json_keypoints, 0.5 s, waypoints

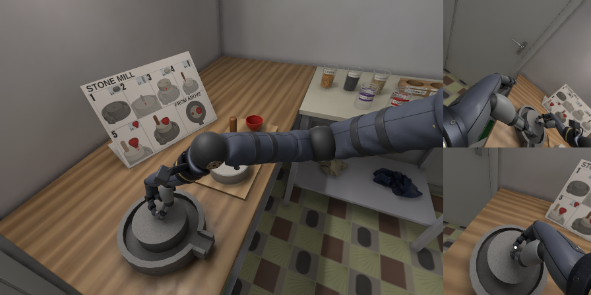R 646 -179 91, 15 37 -92, 92 -39 0, 0, tips 16 36 124, 16 57 125, 7 45 63, -10 43 56, -22 42 50. L 577 99 268, 27 -91 -30, -95 -31 9, 96, tips 15 12 123, 21 -106 124, 4 -106 125, -13 -107 122, -28 -104 102. Base. Camera 422 88 545, 16 -74 -65, -98 -17 -5
{"right": {"points": [627.5, -223.1, 200.8, 636.7, -175.2, 90.6, 655.5, -183.1, 90.7], "thumb": [16.0, 35.7, 123.9], "index": [16.1, 57.5, 125.4], "middle": [6.6, 44.7, 62.7], "ring": [-10.0, 43.1, 55.8], "little": [-21.9, 42.0, 50.4]}, "left": {"points": [543.9, 208.5, 304.3, 522.1, 80.7, 273.3, 631.7, 117.2, 262.9], "thumb": [15.0, 12.0, 123.1], "index": [21.1, -105.7, 124.2], "middle": [4.0, -106.2, 125.3], "ring": [-12.6, -106.9, 121.5], "little": [-28.2, -104.4, 102.2]}, "base": [0.0, 0.0, 0.000]}

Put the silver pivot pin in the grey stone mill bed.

{"right": {"points": [627.0, -223.5, 196.0, 636.4, -175.7, 85.8, 654.9, -183.5, 85.9], "thumb": [17.8, 46.6, 120.1], "index": [17.9, 46.9, 121.2], "middle": [6.5, 44.3, 63.4], "ring": [-10.3, 42.5, 56.1], "little": [-21.6, 42.1, 50.3]}, "left": {"points": [543.9, 208.4, 304.3, 522.0, 80.6, 273.4, 631.7, 117.1, 263.0]}, "base": [-0.1, 0.0, 0.000]}
